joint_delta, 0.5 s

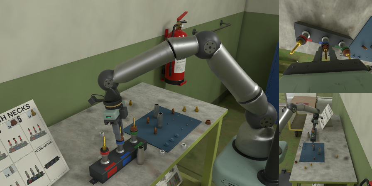R joints -39 37 7 79 0 73 23, 441 394 949, -16 -7 -98, 37 -93 0, 21. Torso joints 461. Base. Camera -137 1035 1525, 55 -72 -42, -79 -61 2

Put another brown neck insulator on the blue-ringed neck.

R500499501501499499497515 B500500500
